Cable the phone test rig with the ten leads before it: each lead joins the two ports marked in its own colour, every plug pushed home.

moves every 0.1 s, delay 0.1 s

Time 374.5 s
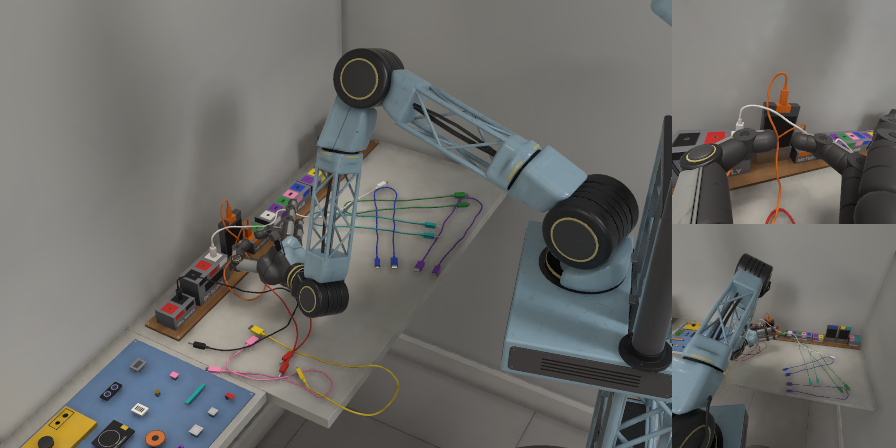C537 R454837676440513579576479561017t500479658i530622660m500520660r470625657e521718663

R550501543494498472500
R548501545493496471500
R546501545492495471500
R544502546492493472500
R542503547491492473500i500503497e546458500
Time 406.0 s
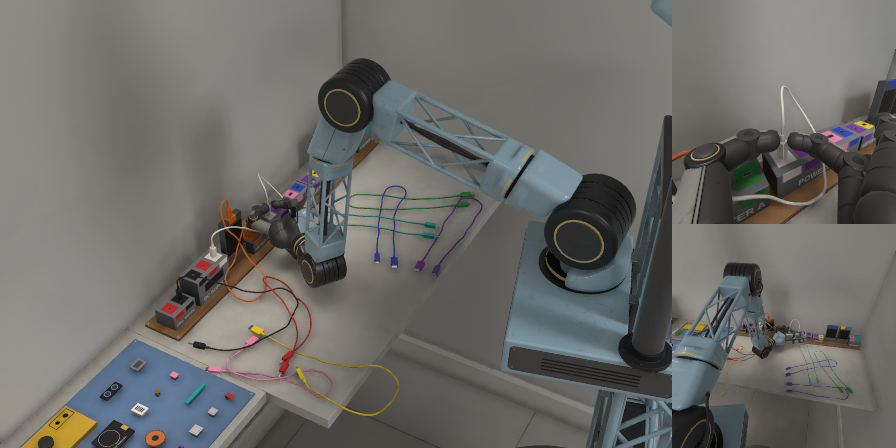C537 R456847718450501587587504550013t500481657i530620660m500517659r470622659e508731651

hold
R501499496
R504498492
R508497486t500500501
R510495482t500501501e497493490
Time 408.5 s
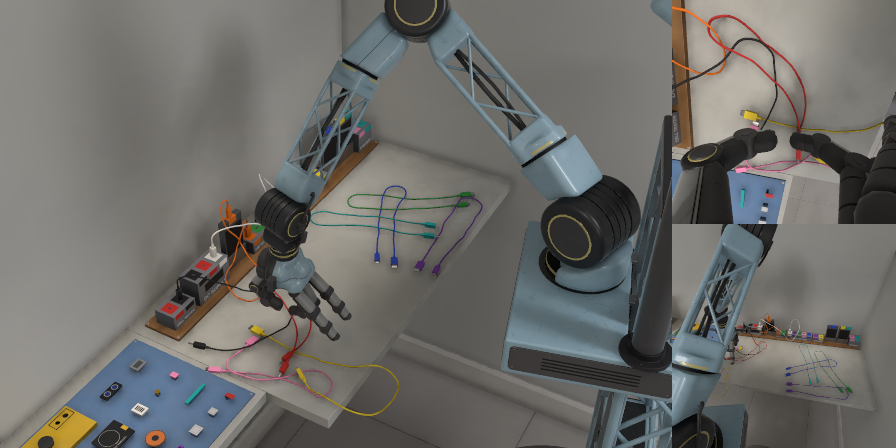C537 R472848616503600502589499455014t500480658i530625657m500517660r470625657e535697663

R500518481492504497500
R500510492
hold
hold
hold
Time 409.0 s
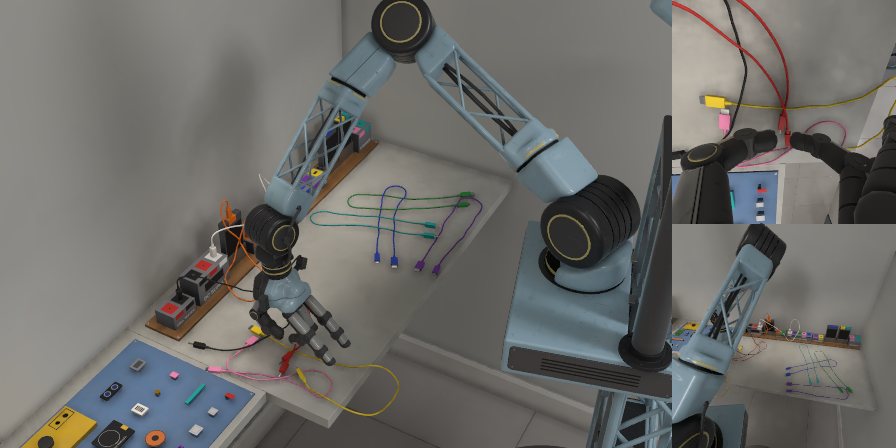C537 R472855609507599492586490450014t500480658i530625657m500517660r470625657e532704666

hold
hold
hold
R499504494500499500500t500499500m500502500
R498507488500498500500
R498509485500497501500m500502500
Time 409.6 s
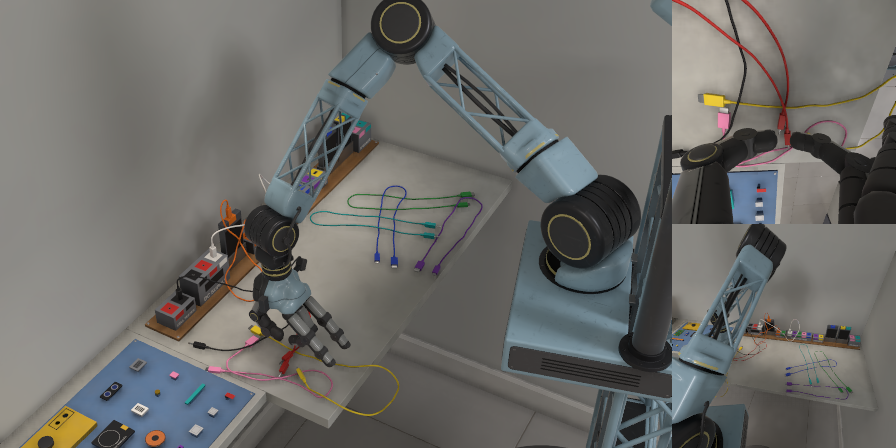C537 R472856606507599492587490452016t500479658i530625657m500518660r470625657e530705665

R498509486500496501500t500499500
R499509487501496501500
R498510487501497500500
R498509489500498500500
R498509492500498501500
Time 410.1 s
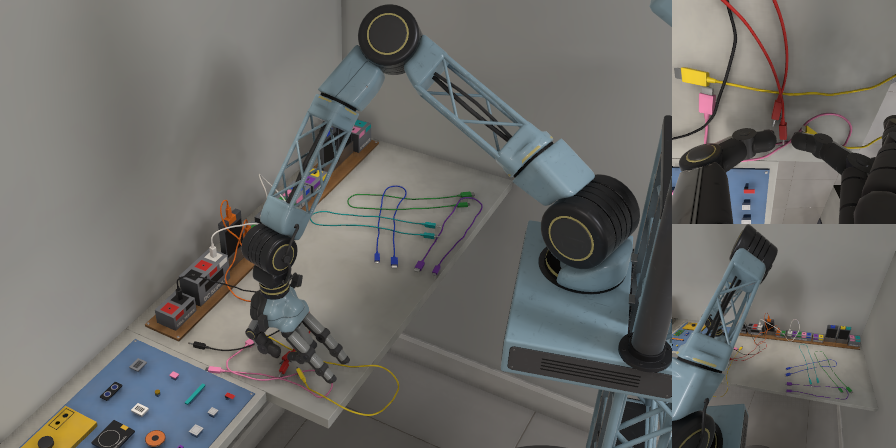C537 R471861599507599493590491457018t500479658i530625657m500519660r470625657e525708660

R499508496
R500508498
R500507500
R500506501
R500505500
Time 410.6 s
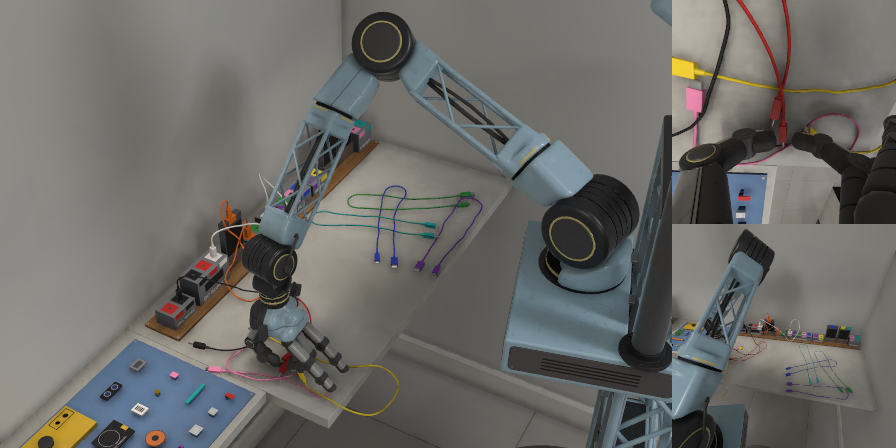C537 R470865598506600493590491458018t500478658i530625657m500519660r470625657e523710659

R500504500
R500503500
Rt500502500m500498500
Rt500505500m500495500
Rt500505500
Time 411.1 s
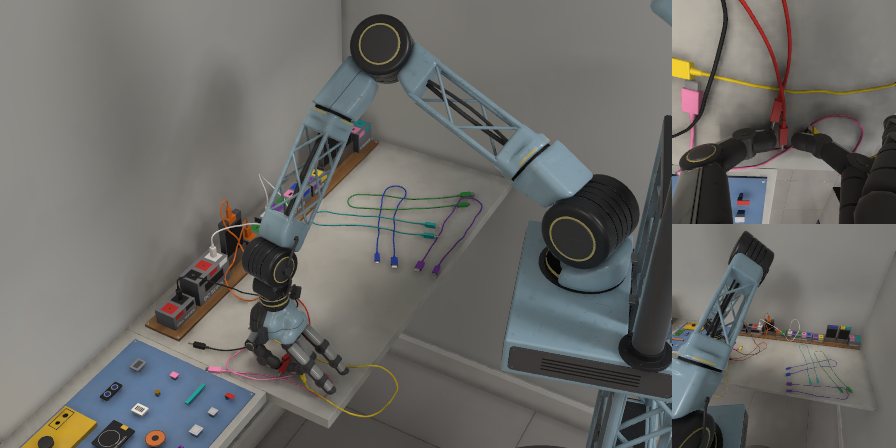C537 R470866598506600493590491458014t500480658i530625657m500517660r470625657e522711659

Rt500504500m500495500
Rt500504500m500495500
Rm500495500
Rt500501499m500497499
Rt500501498i500496503m500496497r500497502
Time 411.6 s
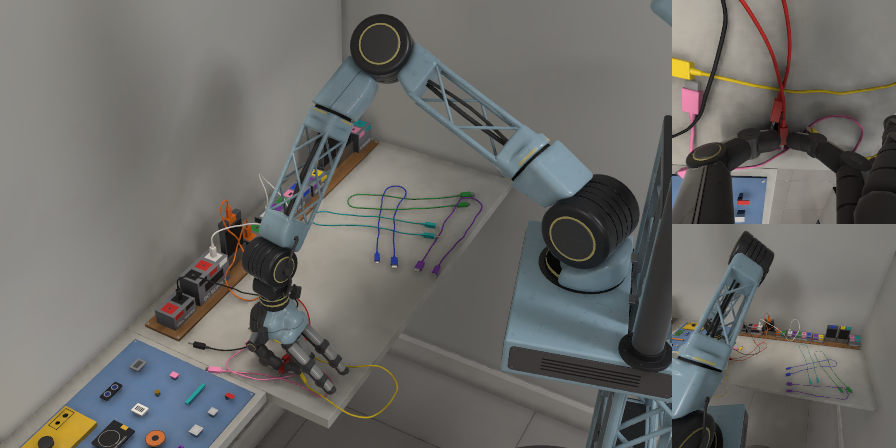C537 R470866598506600493590491458006t500484659i530625657m500513661r470625657e522711659

Rt500504498i500494505m500494497r500496503
R500498500t500504498r500496504
R500494500i500496503m500495498r500495504
R501489501i500496503r500495504
R502483502500499500500t500504498i500496503m500495498r500495503
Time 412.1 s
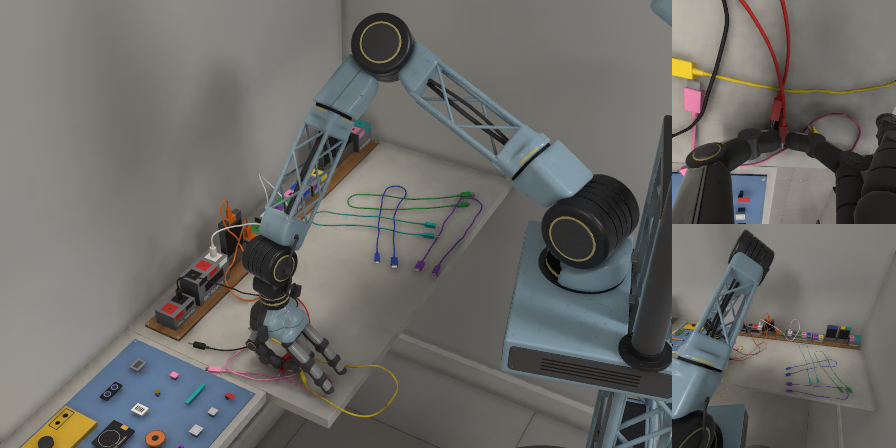C537 R471864598506600493590491458004t500484658i530617662m500511660r470618663e523709659

R507475506500497500500i500496504m500494497r500494504
R513469510500493499500t500505497i500494505m500493496r500492505
R520470515500486499500t500506497i500492505m500492496r500493505
R525476519500478499500i500494504m500491496r500493505
R531486520500471499500i500494504m500490495r500493504
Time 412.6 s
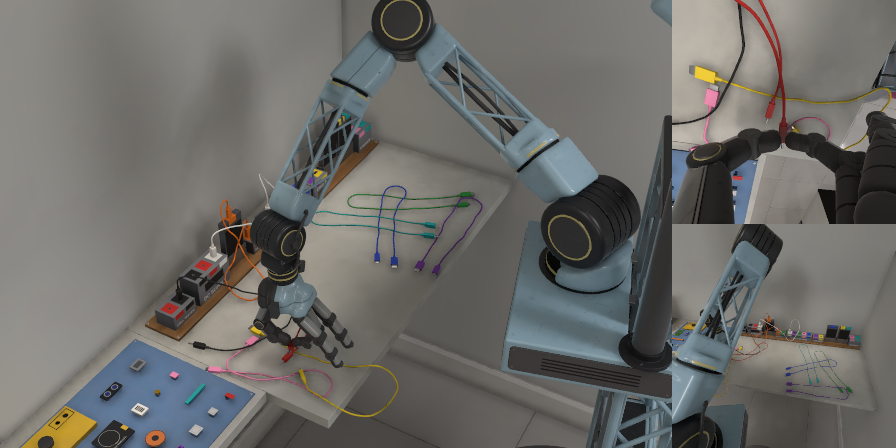C537 R478850605508600494597491476004t500485658i530609669m500511660r470608669e535700665

R534494521500467499500t500507496i500493504m500489494r500493504
R535502521501466499500t500508496i500496502m500488494
R534508519501467499500t500508495m500488493r500499501e517504518
R533517516501472498500t500509495i500499500m500487493
R529523513500477498500i500499500m500486492
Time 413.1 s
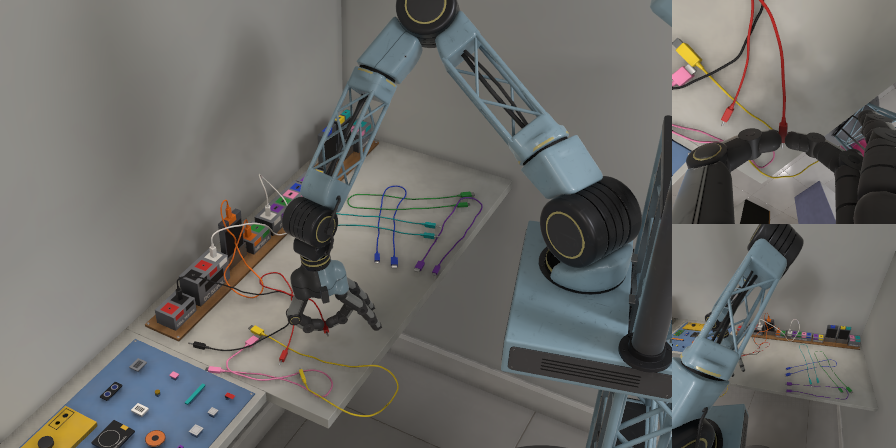C537 R496852615510599500594490534004t500485658i530603672m500511660r470603673e545700675

R521529509500486499500t500510494m500485491
R514531504500493500500
R507525501t500511493i500499501m500484490r500498501
R503516500i500498502m500483490r500497501
R500507500i500497502m500483489r500496502
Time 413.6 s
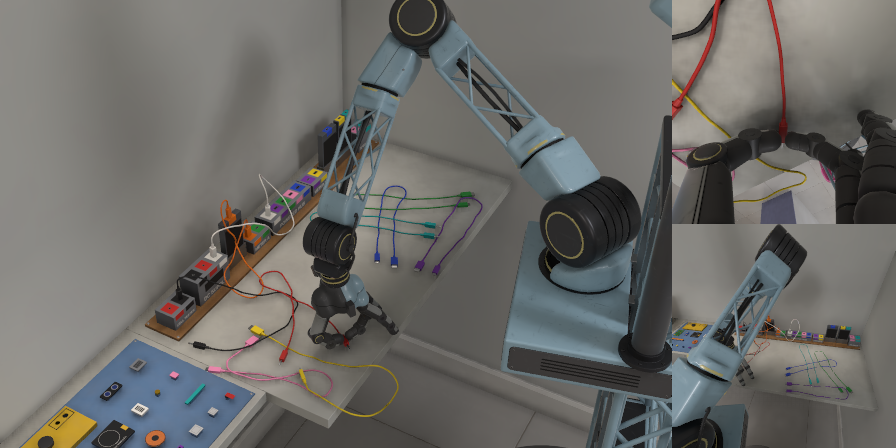C537 R503865617511599501588490547003t500485658i530602673m500511660r470601673e541708677

Rt500510494i500495502m500486491r500496502
Rm500484490r500496502
Rt500511494i500496502m500482489
Rt500512493m500480488r500497501
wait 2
R500502500i500499500m500480487
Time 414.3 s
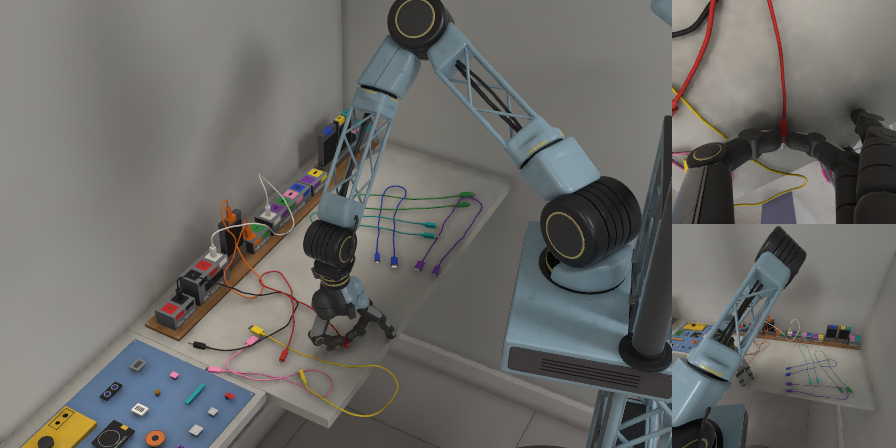C537 R503865617511599501588490547004t500485658i530595676m500512661r470595676e541708677

R500503500t500509495m500485491
Rt500503498m500494497
Rt500499500i500501500m500499500
Rm500501500
Rt500499500
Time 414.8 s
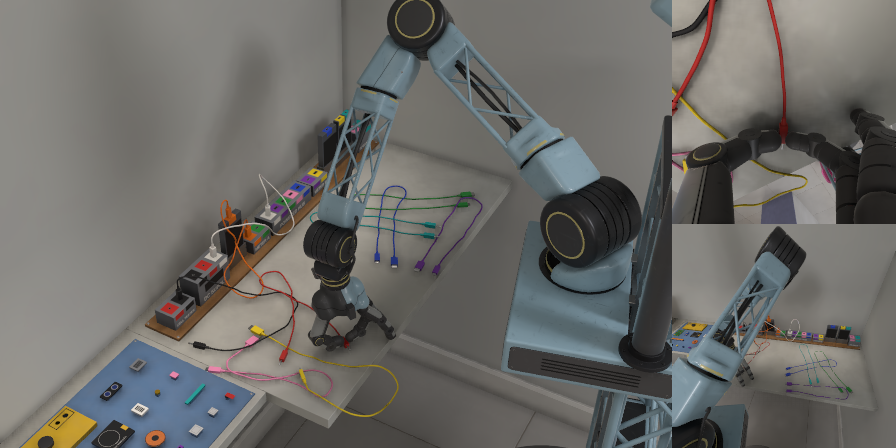C537 R503866617511599502588490546005t500484658i530596676m500512660r470594676e541708677

Rt500498500m500502500
Rt500496500m500503500
Rt500492500i500506497m500508500r500510495
Rt500494500i500515492m500508500r500517491
Ri500516490m500505500r500517490
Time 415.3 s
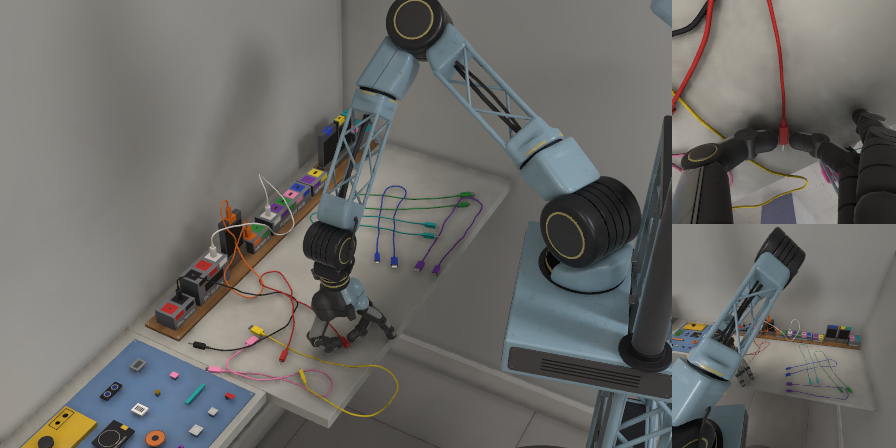C537 R503866617511599502588489546018t500478658i530602673m500519660r470603672e540708677

Rt500499500i500521485r500516489
Rr500513491
Ri500510492r500509493
R500495500i500504496r500506495
R500489500t500502500i500503498m500498499r500504497
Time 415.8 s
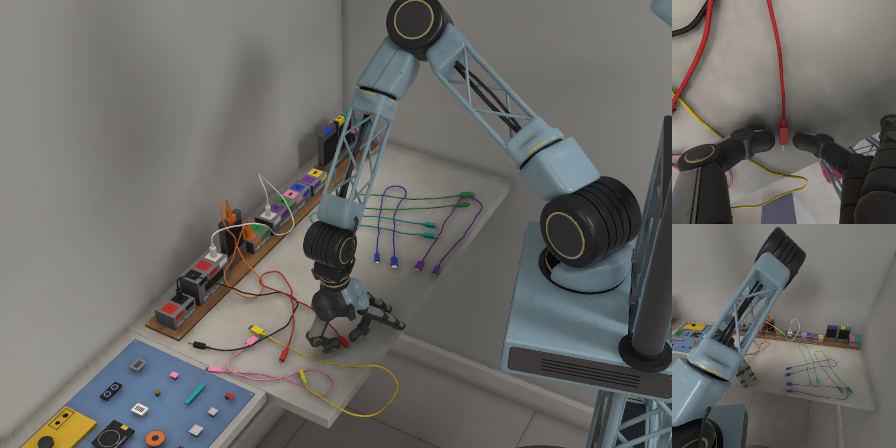C537 R503865617511599502588490546021t500477658i530623658m500521661r470622659e541708677

R500483500t500503499i500501500m500495498r500502499
R501480500t500501500i500501500m500498500r500501499
R500483500t500501499i500499501m500497499r500499501
R500488500t500505498i500497503m500492497r500497502
Rt500499500i500500499m500499500r500502498
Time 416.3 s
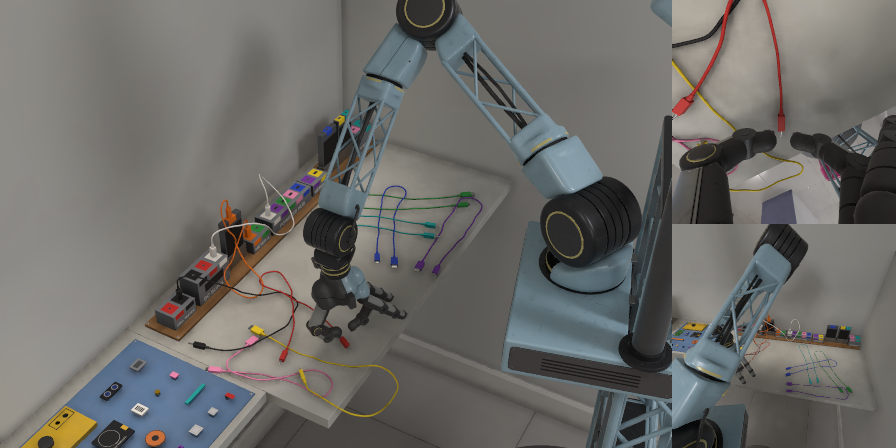C537 R503857618511599502588490546013t500480657i530624658m500516659r470622660e545701676

R500498499t500500501m500502501r500504496
Ri500503497r500503497
Rm500503501r500505496
hold
hold
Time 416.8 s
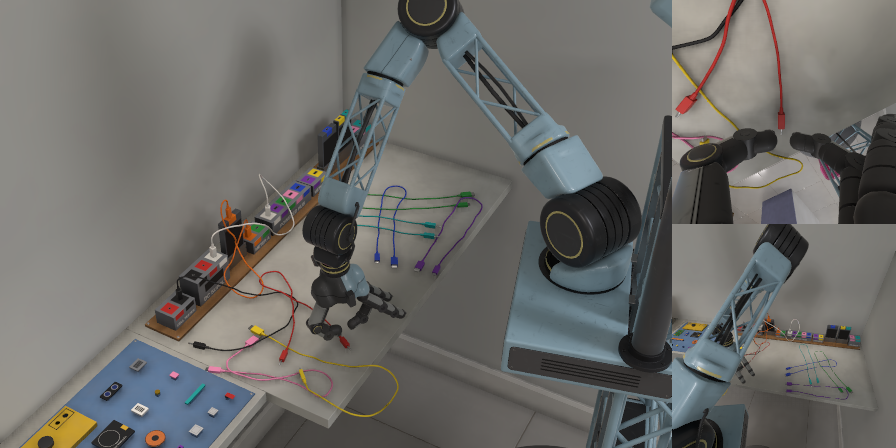C537 R503856617511599502588490546015t500480658i530622660m500518660r470621660e545701676

Ri500504496
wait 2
R498504504500499500500t500501500i500503497m500499500e500506505
R496508508
R495511510500498500500i500503497
R495511510
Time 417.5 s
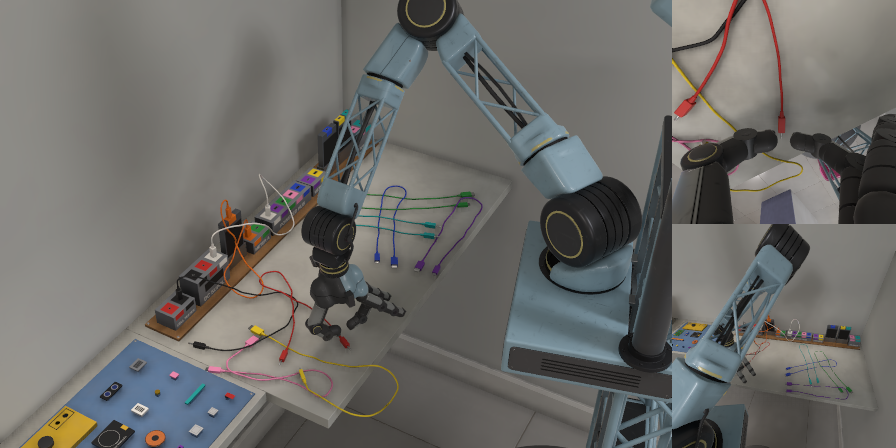C537 R502859619511599501587490547014t500480658i530621660m500517660r470623659e545704678

R495511509500499501500
R496511508500499501500i500503497
R498510505
R499508501
R499507500i500503497
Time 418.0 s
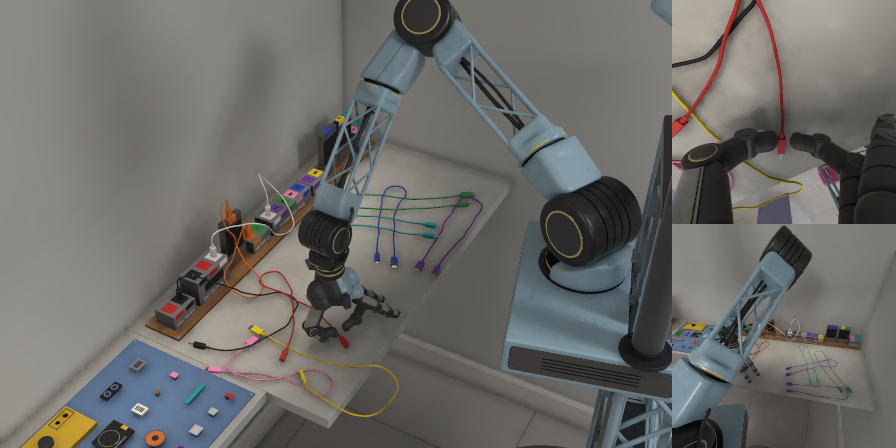C537 R500864623510599502586490549014t500480658i530620661m500517660r470623659e544708680

R500507500
R500506500i500503497
R500505500i500503497
R500504500i500503497
Ri500503497
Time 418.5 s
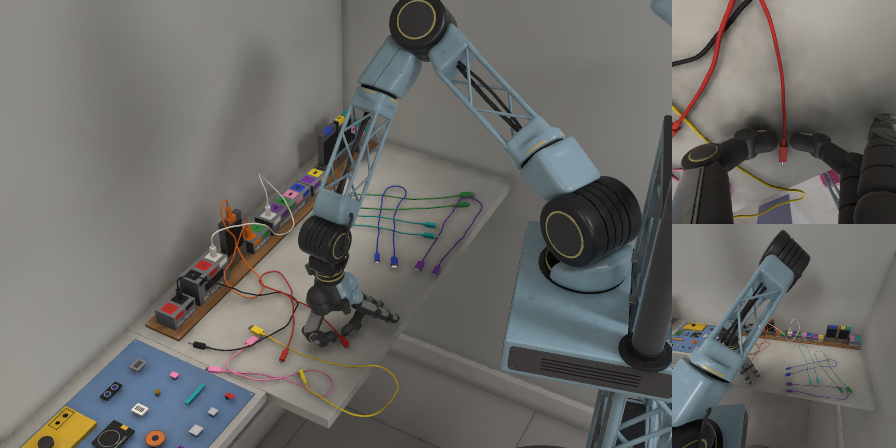C537 R499867623510600502587491549013t500481657i530618663m500517660r470623659e542710680

R501503501t500499502
R501503501t500498502
Rt500498503
Ri500506495
hold
Rt500497503
Rt500497504i500505496
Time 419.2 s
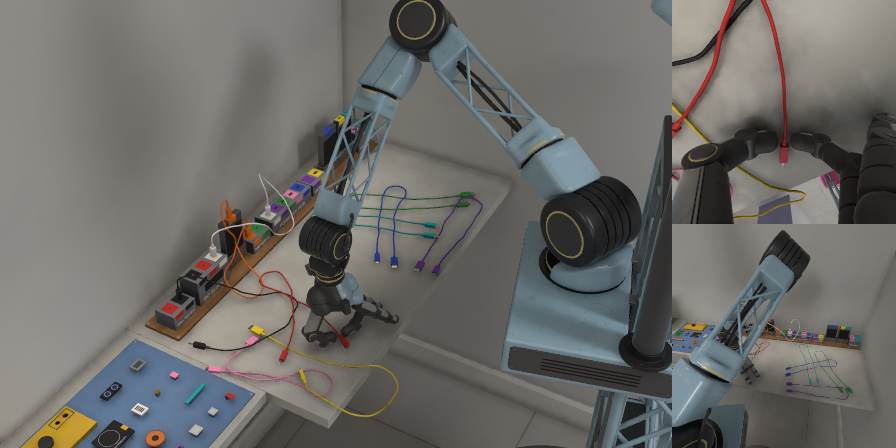C537 R499867623509600501587491549013t500481656i530618663m500517660r470623659e542710680

Ri500505496
Ri500505496
R501501501t500496504i500504496
R501499501t500499503m500499500
Rt500504501m500495500
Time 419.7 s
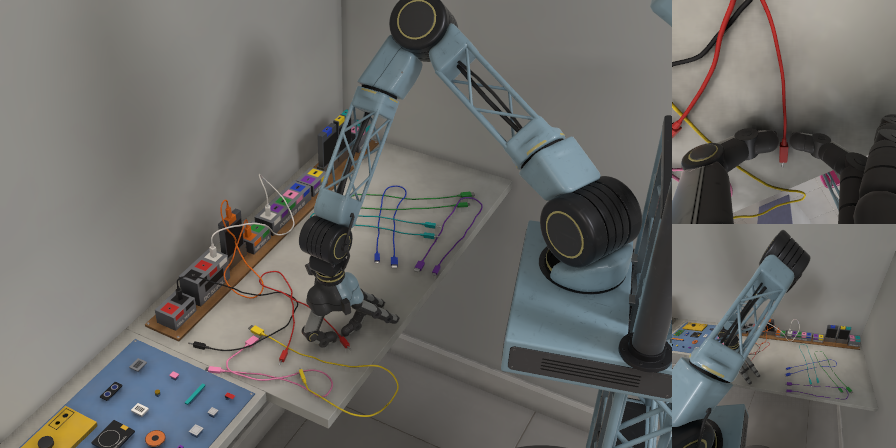C537 R500867623509600501587491549013t500481658i530622659m500517660r470623659e543710680

Rt500505500
Rt500505499m500495500
Rt500504499m500495500
R500500500t500504500m500495500
Rm500495500
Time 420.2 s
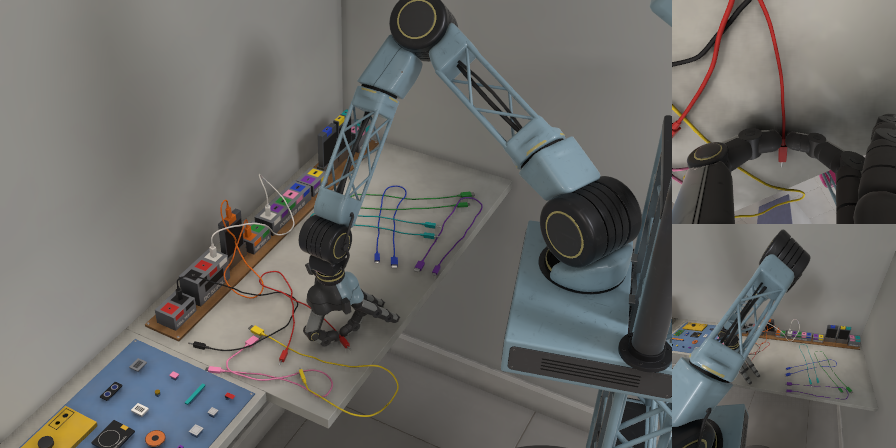C537 R500867623510599502587491549001t500486658i530621660m500510660r470623659e542710680

Rt500501500m500500501
Rt500502498i500503498m500494497r500500499
Rt500503498i500502499r500499501
Ri500500499
Ri500499501r500501499
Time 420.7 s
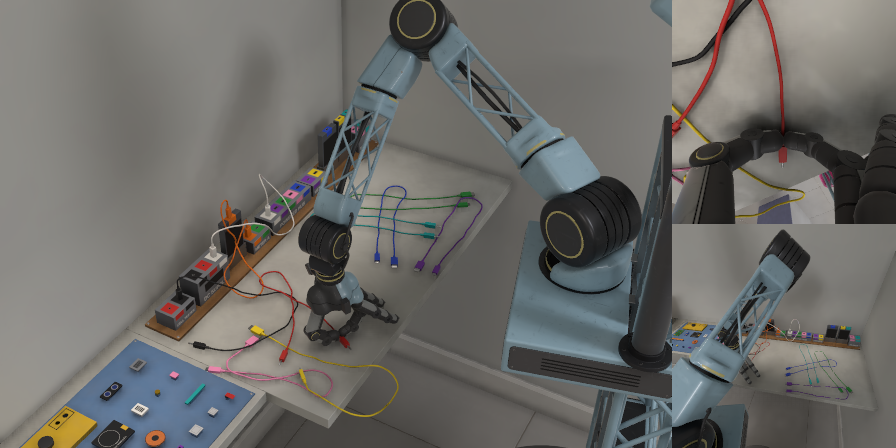C537 R500867623510599502587490549000t500487658i530623659m500509660r470620661e542710680

hold
R500498500
R500495500i500501499r500498501
R500492500r500497502
R501490500r500497502
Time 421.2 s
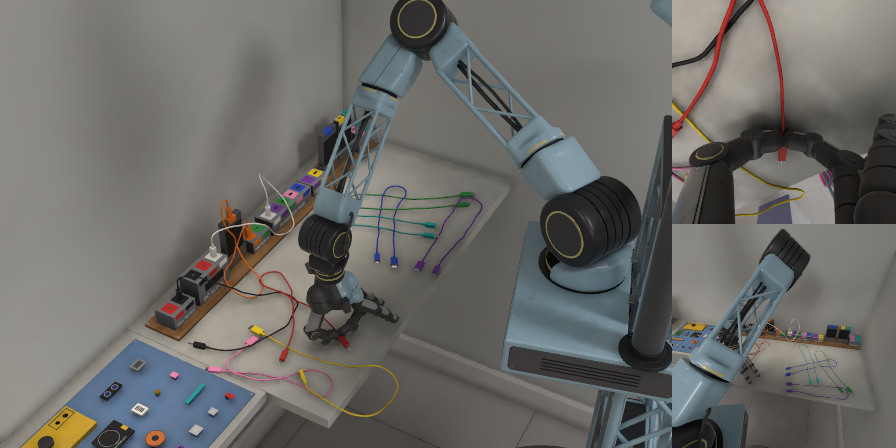C537 R499866623510599502587491549000t500487658i530621661m500508660r470620661e543708680

R501487500i500499500
R500484500i500498501
R500481500i500498502
R501480499e512488501
R501481500
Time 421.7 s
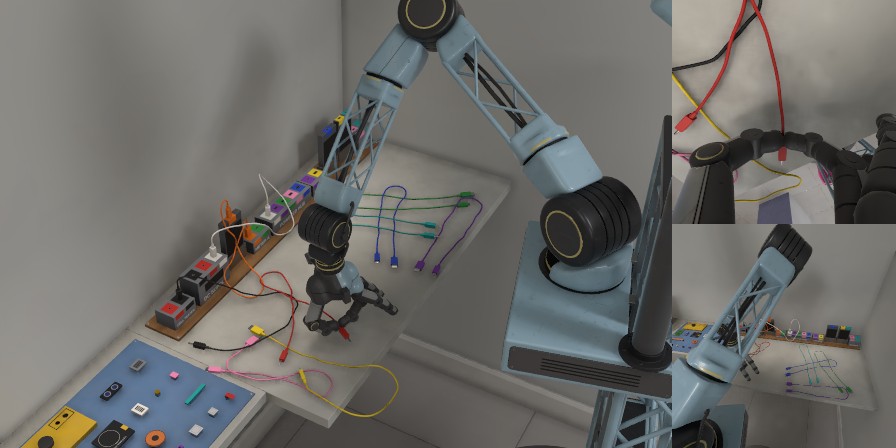C537 R500859623510600502587491549000t500487658i530619662m500508660r470618662e547703679

R500483500i500501499
R499490500
hold
hold
hold
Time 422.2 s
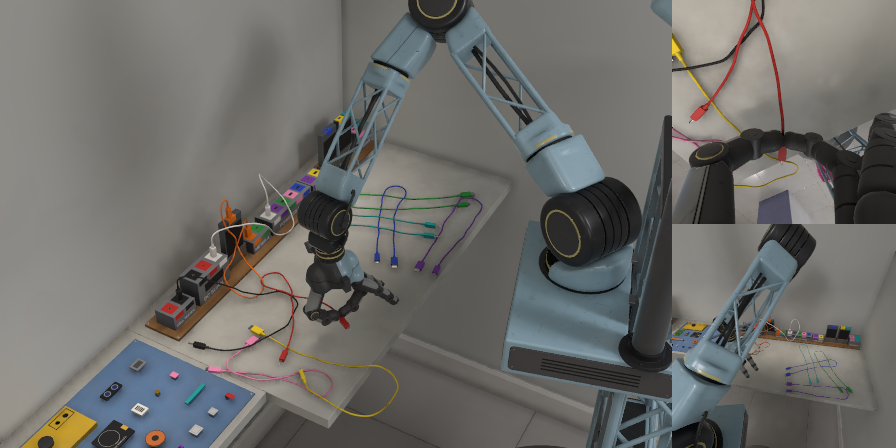C537 R500852623510599502587491549000t500487658i530617663m500508660r470618662e550699679

hold
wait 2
R497490502501500501500
R491479505503499502500
R478468511510498507500
R465465516517497513500
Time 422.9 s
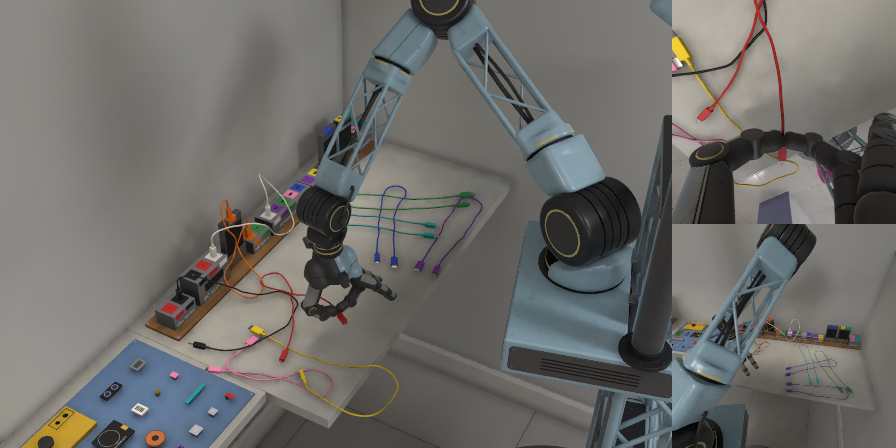C537 R497846625507600505586491550000t500487658i530617663m500508660r470618662e552692674

R457466518523497517500e489461452
R455470520526496520500e482472452
R453475522528496521500e475486457
R451479522529496522500e468500464
R450482523530496522500e461514471
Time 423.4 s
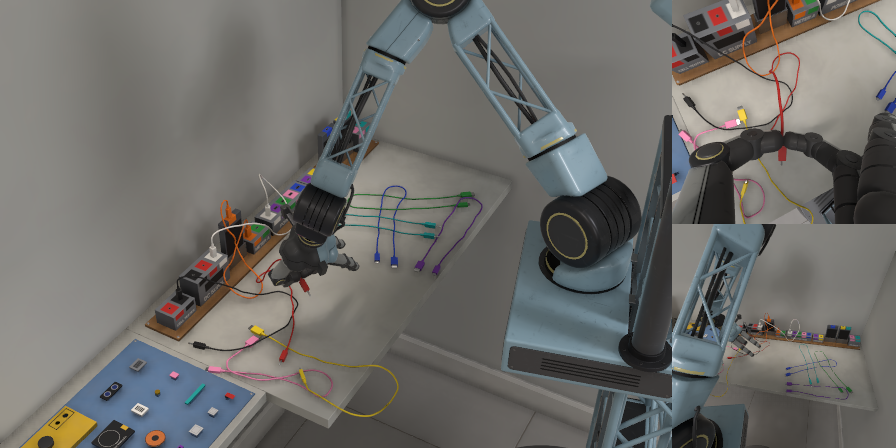C537 R473831636475586545585497553000t500487658i530617663m500508660r470618662e543681653

R450486524530496522500e455526477
R449490524529496522500e451537480
R448494524529496522500e448547481
R446499526529497522500e447557482
R446505527528497521500
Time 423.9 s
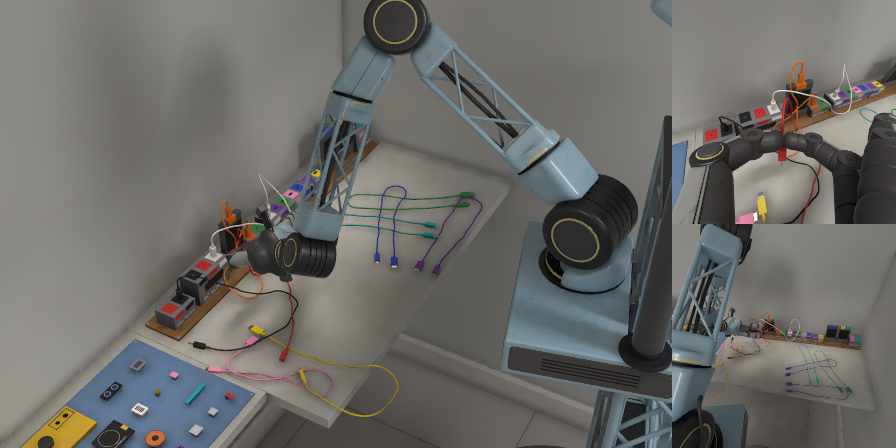C537 R446824650447540575581500558000t500487658i530617663m500508660r470618662e520699643

R449512526524497517500
R455516524518497513500
R468516518510498508500
R482514510504499504500
R493508504
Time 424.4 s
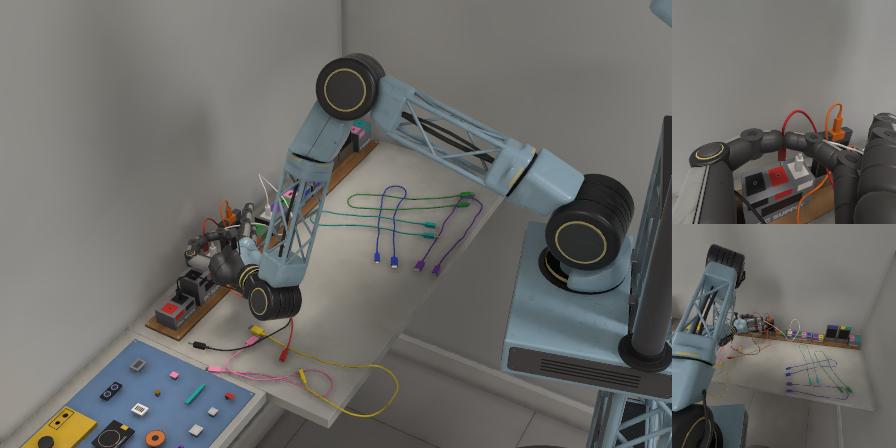C537 R423829662439503579579500561000t500487658i530617663m500508660r470618662e505723639

hold
hold
hold
hold
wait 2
R501503499499500499500
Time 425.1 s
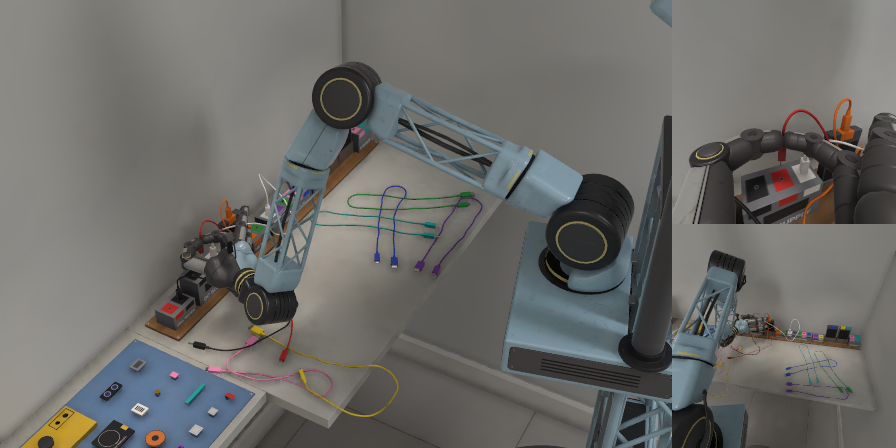C537 R422831662438502579579500562000t500487658i530617663m500508660r470618662e505724639

R502507498499500497500
R503508497498500497500
R502508497498500497500
R501507499
R499506501499500499500
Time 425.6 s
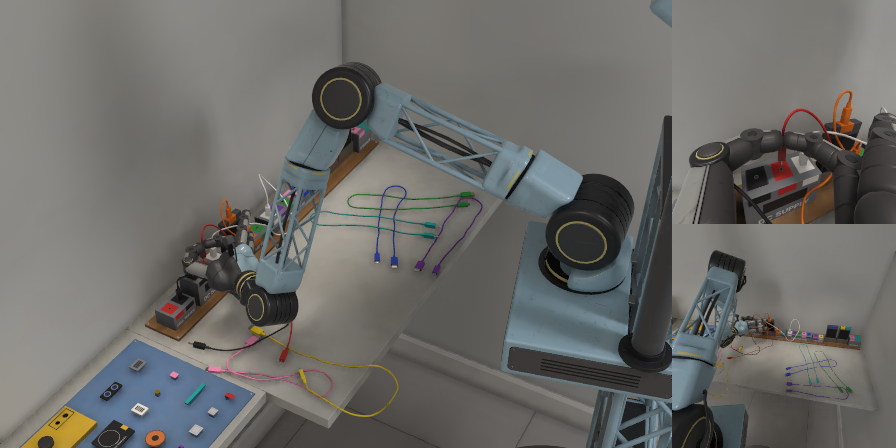C537 R423834661439507579579499561000t500487658i530617663m500508660r470618662e505724639

R499504502
R499502502
R499502502
R499503502
R500503501
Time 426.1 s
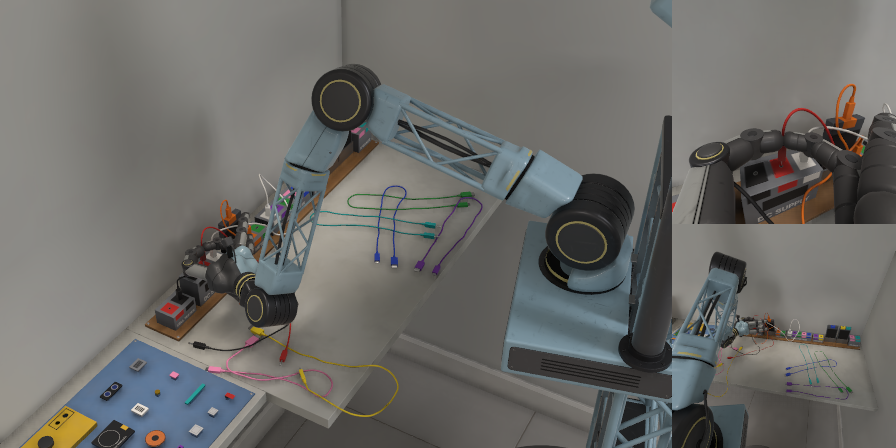C537 R422836662439507579579499561000t500487658i530617663m500508660r470618662e505726639

R500502500
R500502500
R500502500
R500502500
R500501500
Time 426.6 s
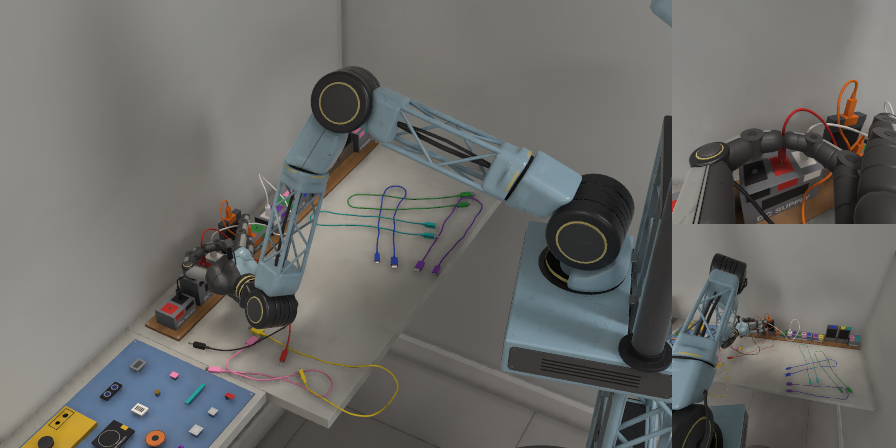C537 R422837662439507579579499561000t500487658i530617663m500508660r470618662e504727639

R501501500t500504498m500493496r500499501
hold
Rt500505497i500502498m500492495r500498502
hold
Rt500506497i500502498m500490495r500497502
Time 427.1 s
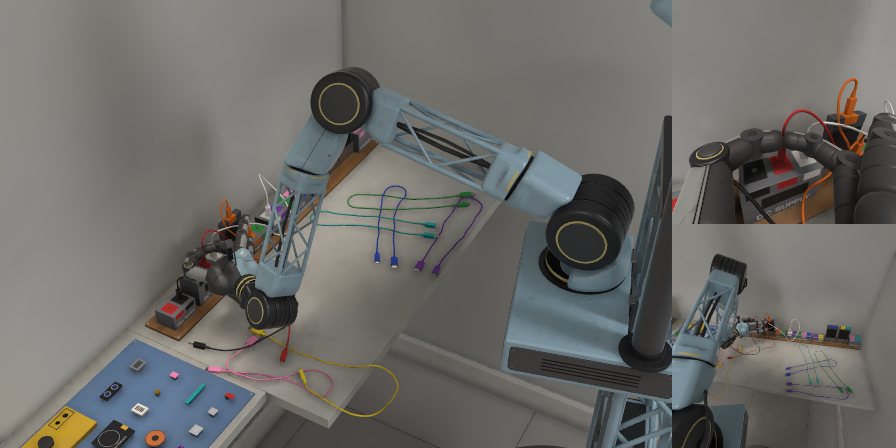C537 R423838662439507579579499561000t500487658i530616664m500508660r470617664e504727639

hold
Rt500507496i500503497m500489493r500498501
Rt500508496i500503497m500488493r500499501
hold
R500502500t500509495i500504497m500486492r500498501
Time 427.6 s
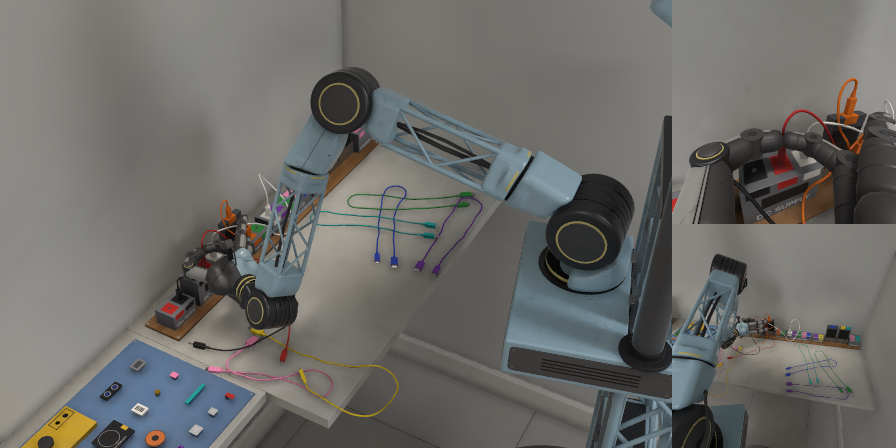C537 R423838662439507579579499561000t500487658i530612667m500508661r470614666e504727639

R500504500
R500506499t500510494m500485490r500498501
R501506499i500503498m500484490r500499501
R501506499t500511493m500483489r500498501
R501507500
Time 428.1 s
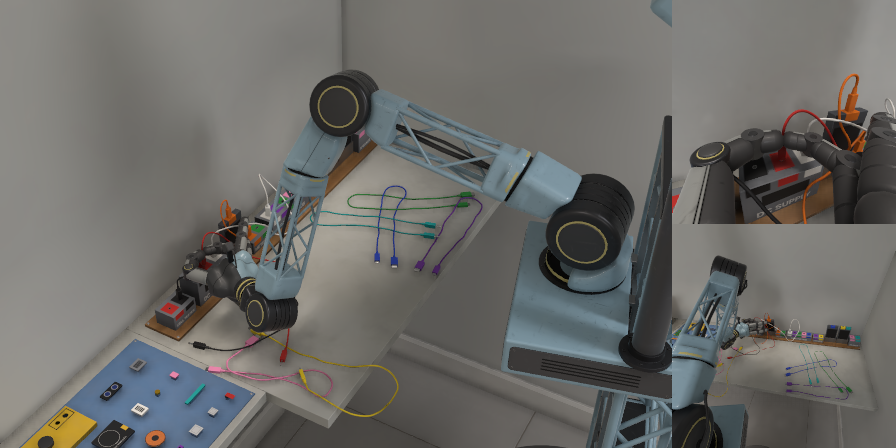C537 R423839662439507579579499561000t500488658i530616665m500508661r470611668e503729639

R501508500t500512493i500499500m500482488r500498501
R501508499
R501507499t500513492i500498502m500480487r500498501
Ri500494504m500479486r500498502
hold
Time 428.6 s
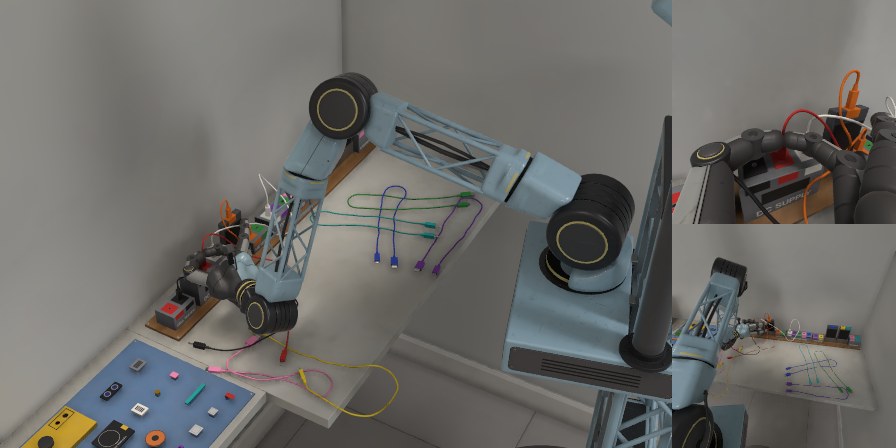C537 R423840662439507579579499561000t500488659i530613666m500508661r470608669e503730639

Rt500514491i500497502m500478485r500498502
Ri500496502m500477484
hold
Rt500515490i500496502m500476483r500498501
Rt500516489i500497502m500475482
hold
Rt500517489i500497501m500474481r500498501
hold
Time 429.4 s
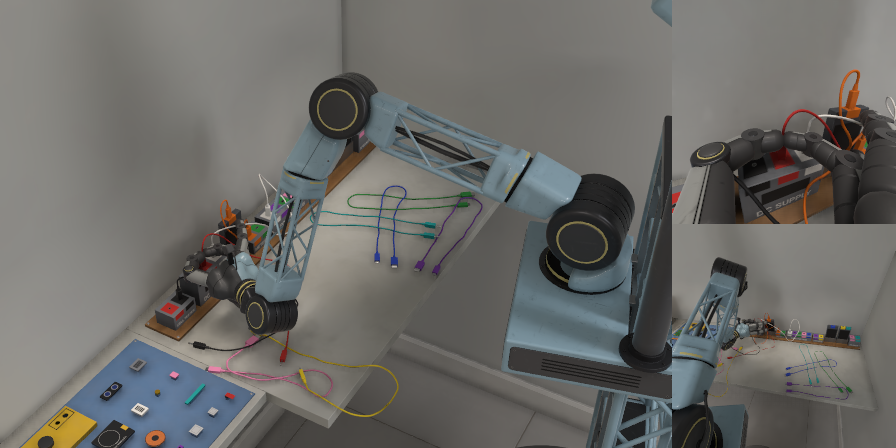C537 R423840662439507579579499561000t500488659i530603672m500508661r470604672e503730639

R502508498t500518488i500498501m500473480r500498501
R503510497m500472479r500498501
R503511497t500519487i500498501m500471478r500498501
R503510498
R502507498t500520486i500498501m500470476r500498501
R502504498t500521485m500469475r500497501
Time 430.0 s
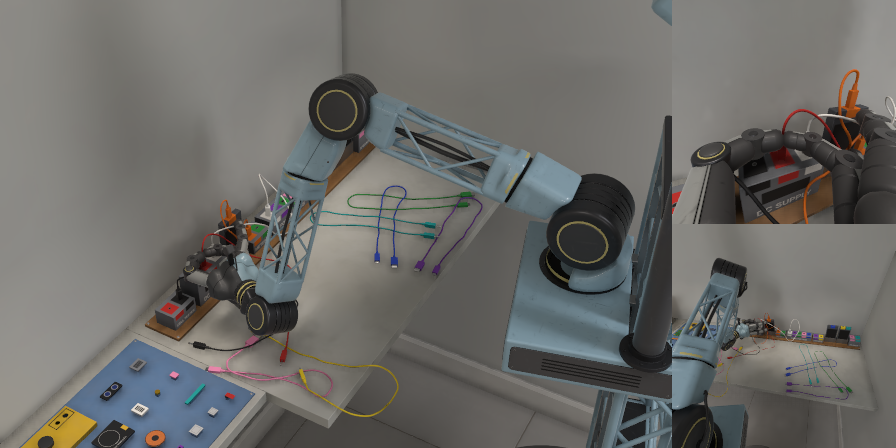C537 R423840662439506579579499561000t500488659i530600673m500508662r470602673e503730639

R502502499
R502501499t500522484i500498501m500468473r500498501
R502500499
R501499499t500522483i500497501m500467472r500498501
hold
Rt500523482i500498501m500465470r500498501
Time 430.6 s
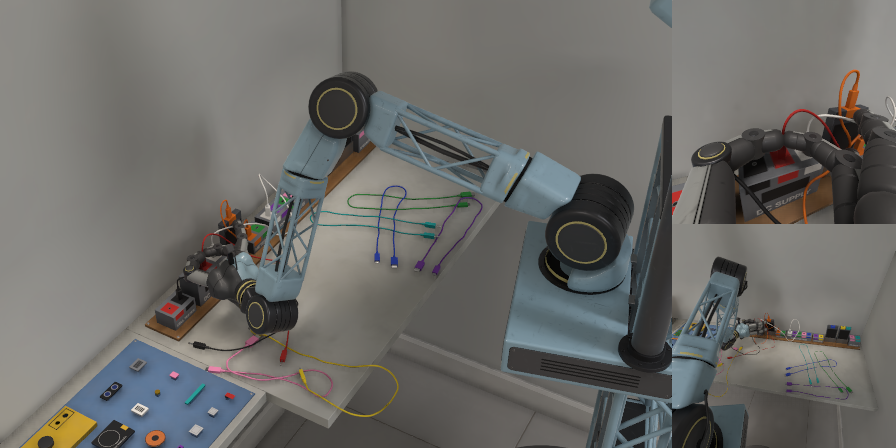C537 R423840662439507579579499561000t500488659i530596675m500508662r470597675e503729639

hold
Ri500498501r500498501
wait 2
R501499500t500521484i500502499m500468474r500502499
Rt500510491i500512494m500483486r500513493
R503498497t500497498i500523487m500502496r500517491
R506497493t500493499i500521487m500509498r500522486
R510496486t500493499i500516489m500511499r500518487
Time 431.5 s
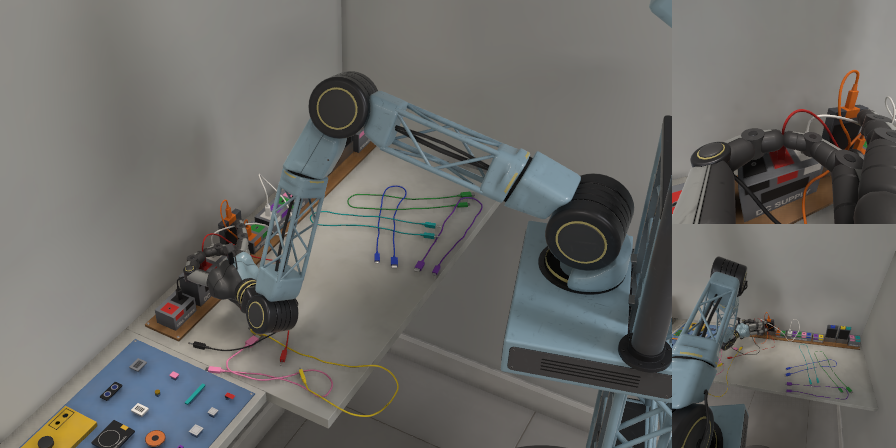C537 R423840662439507579579499561000t500486659i530611667m500508660r470609669e503729639

R513494482t500500499i500510492m500503501r500512490
R511492482501498496500t500499500m500501501
R509490482502495491500t500498500m500502500
R506491481504490483500m500503500
R504494480506484475500
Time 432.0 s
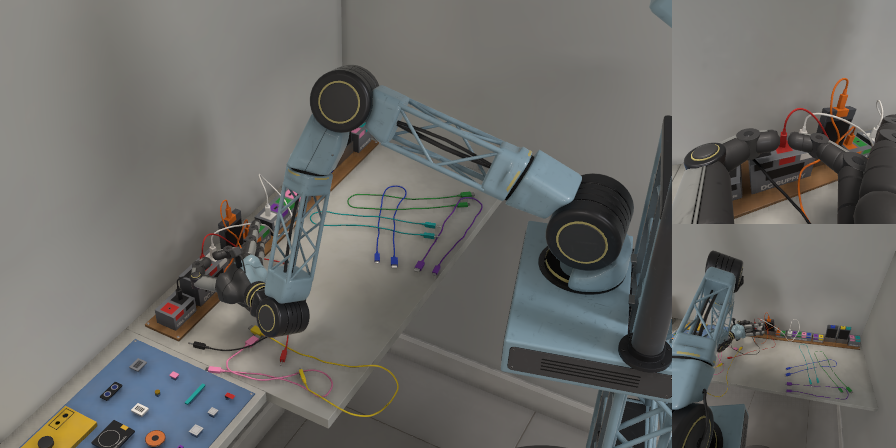C537 R428837653436510577576493564010t500482658i530623658m500515660r470624657e504723636

R503497482509480471500i500502498
R502498484510478471500
R500500485511477472500
R500501486511476474500
R500502488512476475500
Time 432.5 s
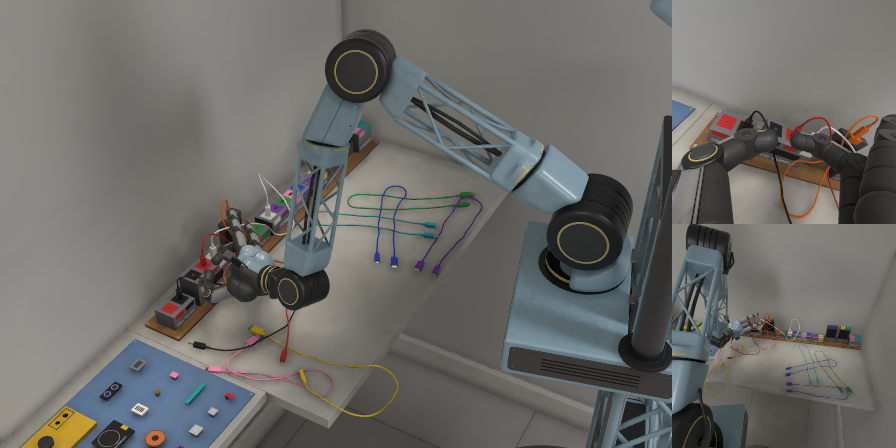C537 R429836643423535553531449580014t500480658i530623659m500518660r470624657e514699629

R500502489513475476500
R499502489513473478500
R499502488513472479500
R499502489514472480500
R498502489514471481500
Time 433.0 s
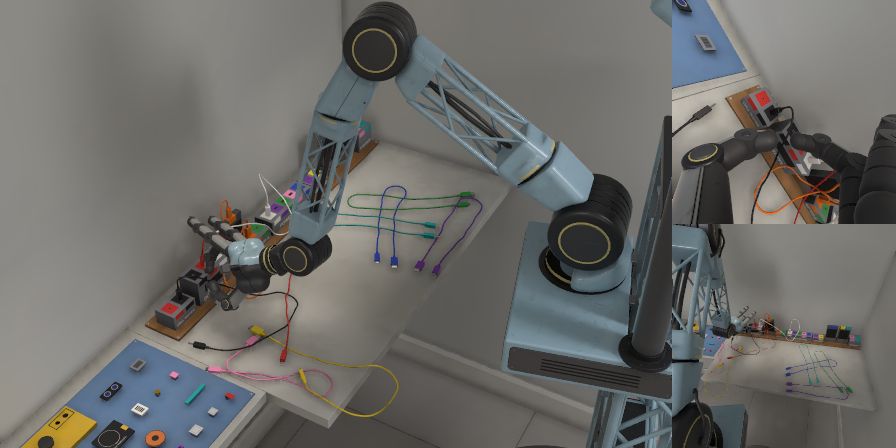C537 R429837636422557527470429564014t500480658i530623659m500518660r470624657e521687624

R498503490514471483500
R497503491514470484500
R497505490513469484500
R496504490513469485500
R497504491513469486500
